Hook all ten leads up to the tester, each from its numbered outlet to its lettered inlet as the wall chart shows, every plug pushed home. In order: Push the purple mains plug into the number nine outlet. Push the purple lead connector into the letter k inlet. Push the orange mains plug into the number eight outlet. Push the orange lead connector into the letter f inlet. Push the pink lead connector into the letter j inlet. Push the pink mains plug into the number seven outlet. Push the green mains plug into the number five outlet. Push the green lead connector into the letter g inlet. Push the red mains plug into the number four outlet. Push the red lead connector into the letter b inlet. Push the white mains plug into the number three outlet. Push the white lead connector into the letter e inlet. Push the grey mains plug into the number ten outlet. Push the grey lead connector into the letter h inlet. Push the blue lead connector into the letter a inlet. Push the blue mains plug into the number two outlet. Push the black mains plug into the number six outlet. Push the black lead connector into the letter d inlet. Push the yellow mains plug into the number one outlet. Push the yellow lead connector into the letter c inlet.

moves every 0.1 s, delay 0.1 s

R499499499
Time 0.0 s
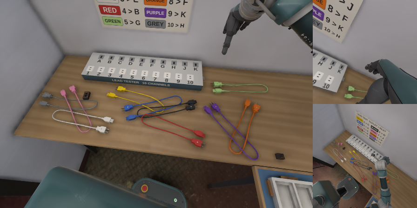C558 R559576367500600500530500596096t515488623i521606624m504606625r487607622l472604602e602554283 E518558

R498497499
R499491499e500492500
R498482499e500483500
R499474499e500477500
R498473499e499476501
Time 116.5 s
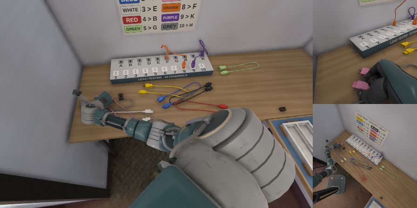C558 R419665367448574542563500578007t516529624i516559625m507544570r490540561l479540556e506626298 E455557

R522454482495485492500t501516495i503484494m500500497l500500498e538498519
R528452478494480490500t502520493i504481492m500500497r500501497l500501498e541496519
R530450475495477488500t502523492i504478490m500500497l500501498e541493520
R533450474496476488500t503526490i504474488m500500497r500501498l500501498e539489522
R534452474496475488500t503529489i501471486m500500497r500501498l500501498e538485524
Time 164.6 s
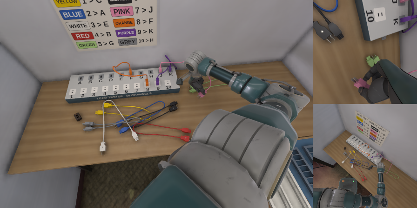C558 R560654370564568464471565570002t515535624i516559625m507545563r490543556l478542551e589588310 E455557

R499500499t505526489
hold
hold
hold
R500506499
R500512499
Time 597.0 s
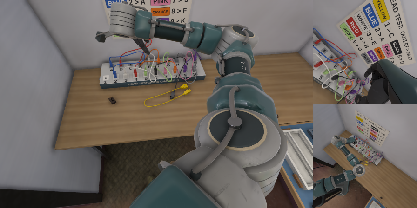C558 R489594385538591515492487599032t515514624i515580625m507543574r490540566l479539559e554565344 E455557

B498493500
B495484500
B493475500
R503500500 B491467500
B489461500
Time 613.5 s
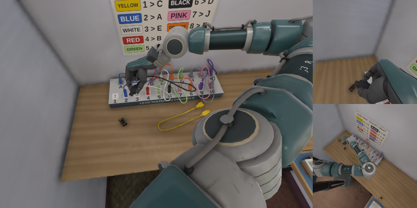C558 R479604337480591463412500548007t516532625i515563626m506546562r489543555l477542551e589545324 E455557

Rt499516494l501500500
R503499499
R522499505
R542500513502502499500
R544501517506505497500
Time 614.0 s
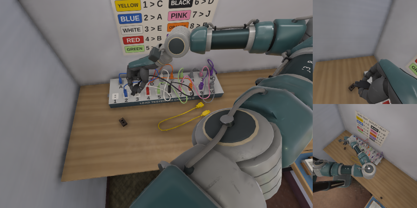C558 R482604337480591463412500548007t514532624i515563626m506546562r489543555l478542551e591543321 E455557

R532503518509507494500
R516506517512510490500t501517495i503482494m500500501
R504506516515513487500
R497502514517515486500
R494498514517516485500t502518494
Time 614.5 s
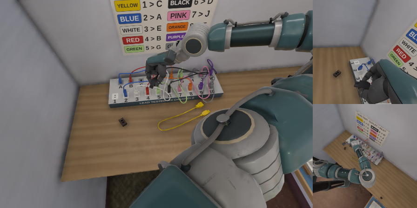C558 R497607348488598482420501561007t513532624i515562626m506545562r489543555l478542551e595534314 E455557

R494495514517516484500t503521493i504479492
R493494515517516482500t503524491i504476490
R493495514516516481500t504528489i505473488
R492498514514516481500t505531487i506471486
R493506517513516480500t505534485i506468484
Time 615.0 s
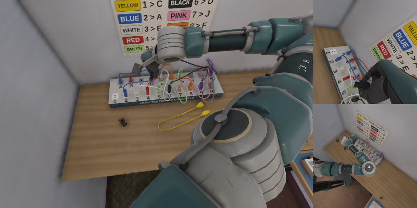C558 R495605357515598511441500581006t513532624i515562625m506545563r489543555l478542551e585548328 E455557

R494515521511516480500e449544530
R494525526510515479500
R494532532508514480500t506533485
R494539537506512482500
R494542539505510484500t509533485
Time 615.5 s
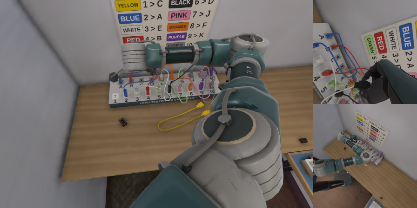C558 R493613370551584520465499594006t510533624i517561625m506546563r489543555l478542551e560570341 E455557

R495543538504507488500
R495542536503505492500
R496540532502503495500
R496538528501501497500
R497534521
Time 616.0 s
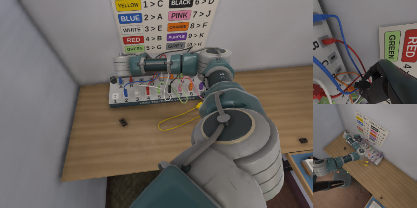C558 R491634390568571517478498597006t511533624i517561625m506546563r489543555l478542551e544582342 E455557

R497531515e487509498
R498528510e489507498
R499524507
R500515502t507531487i504470486
Rt506523492i502478491m500500499
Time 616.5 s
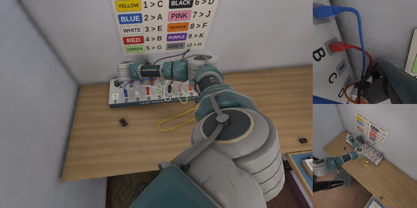C558 R490650398569571517478498597006t511533624i517561625m506546563r489543555l478542551e537587341 E455557

Rt505517495i501484495
hold
R500500499
hold
R499503499502504497500
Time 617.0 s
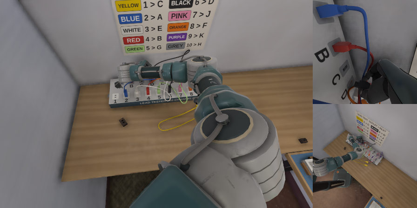C558 R490651398569571518477498597007t513531625i515562626m507546562r489543555l478542551e537588341 E455557

R498508500507510492500
R497509500508510490500
R498505499505506494500
hold
hold
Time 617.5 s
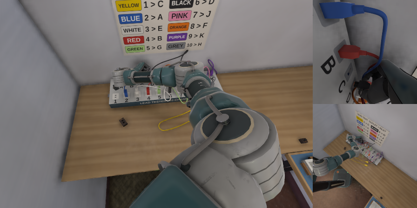C558 R490654398577562515488491599007t513531625i515562626m507546562r489543555l478542551e528592339 E455557

hold
hold
R500499499
R501498500
hold
hold
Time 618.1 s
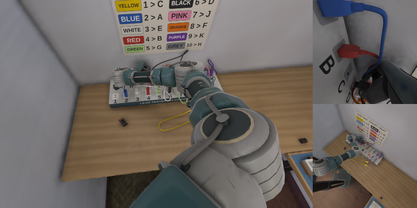C558 R490654399577562515488491599007t513531625i515562626m507546562r489543555l478542551e528592339 E455557

hold
R500501498501499497500
R500502498503498495500
R499502498
R500502498
R500502498
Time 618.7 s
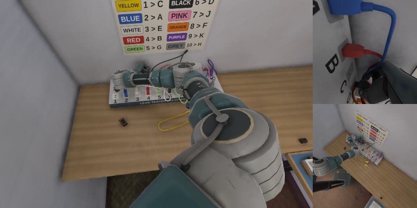C558 R490654399579559518486489598007t513531625i515562626m507546562r489543555l478542551e526593339 E455557

R500504498
R500506499
R500509499t504520494i503482494m500500501
R501508499t505523492i504479492
Rt507526491i505475490
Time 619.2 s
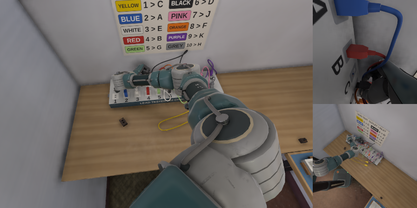C558 R489656399579559518486488598006t510532624i515562626m507545562r489543555l478542551e525594339 E455557

Rt508529489i505472488
Rt509531487i506469486
Rt510534485i507467484
R502504497
R502504495
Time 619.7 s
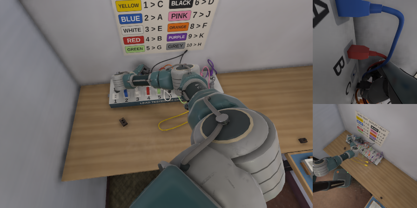C558 R489657399579559518486488598005t509533624i515562626m507545563r489543555l478542551e525594338 E455557

R502505495
R502506495
hold
R502507495
hold
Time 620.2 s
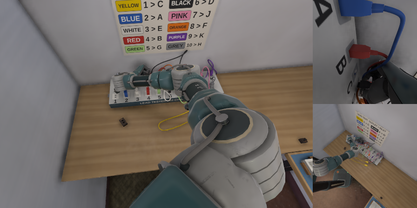C558 R490657399579559518486488598005t510534624i515562626m507545563r489543555l478542551e525594338 E455557

hold
R503505496498499507500t510537482i508462480
R504505496497498514500t510539480i508460478
R504505496497498511500t511540479i509459477
R503507496
R502509496499500501500
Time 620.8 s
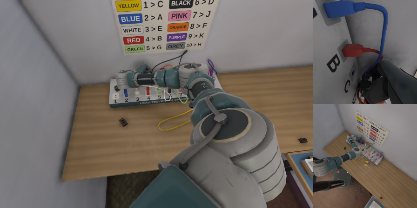C558 R490657399570569519485488598004t509535623i515564626m507546563r489543555l478542551e531593339 E455557

R502509495t511538480
R502509494
R503509494
hold
hold
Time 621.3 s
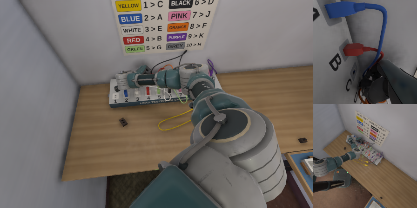C558 R490658398570569519486487598002t508539622i515567626m507546563r489543555l478542551e532594339 E455557

hold
R502502498499500500500t511530485i508457479m500499501r500500501l500499501
R501497500t509514494i505472490m500499504r501498504l501498502
R501497500t507495501i501492498m500498508r501497508l501499505
R501497499t506489502i500500499m500499509r500498505l501499505
R501494498497500505500t506490501i499502499l500499504
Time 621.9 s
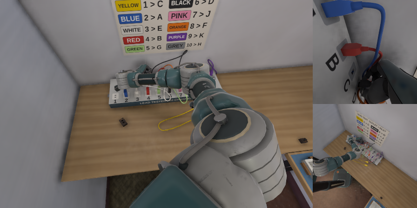C558 R490657398570569519486488598006t511533623i516565626m507544568r490541561l478540554e532593338 E455557

R502490499494500510500t504492501m500500504r500500502l500500502e516488505
R503488501493500513500t501497501i499501500l500500502
R503487501493500513500t499500500r500500502
R503488500493499513500t499502500r500500502
R502488501493499512500r500500502l500500501
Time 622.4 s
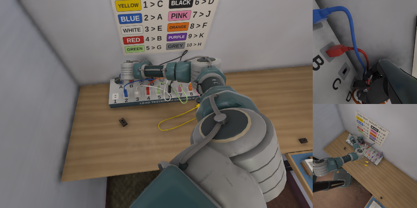C558 R490653398556582511487496599014t516526625i515567625m507543574r490540564l478540558e540588340 E455557

R501492500495500508500
Rr500500501
Rl501499501
hold
hold
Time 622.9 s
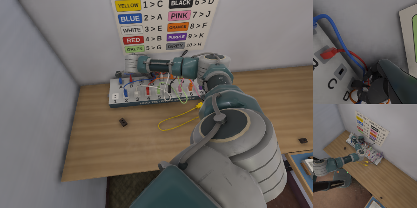C558 R490651398548588506487501599013t515527624i515567625m507543574r490540566l479539559e546585340 E455557

R502499498t500504500i501496500
R503499497t500505500i501495500
Rt500505500i501495500
R500500498t500505500i500495500
R500502498t500504500i500495500
R500505497t500504500i500499500
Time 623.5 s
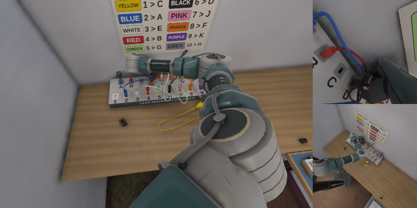C558 R491651398548587506487501599005t515532624i516562626m507543574r490540566l479539560e546585340 E455557

R501507496t500505500
R501508496t500507498i501490497
R501509496t503522491i505474490m500500498r500500498l500500498
R501511496t505535482i508460480m500500497r500500497
R501513495t506539478i509457476m500500497l501500497
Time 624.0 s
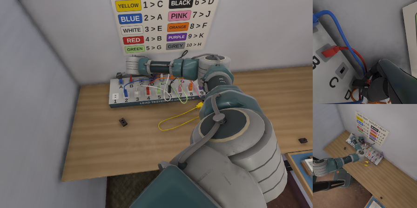C558 R491652398548587507487500599002t514536624i515563626m507543574r490540566l479539559e546586340 E455557

R502515494m500500497r500500497
R502517494t507537479m500500497r500500497l501501497
R502518493m500500497
R503518492t508534481m500500497r500500497l500500498
R504515491m500500497r500500497l500500498
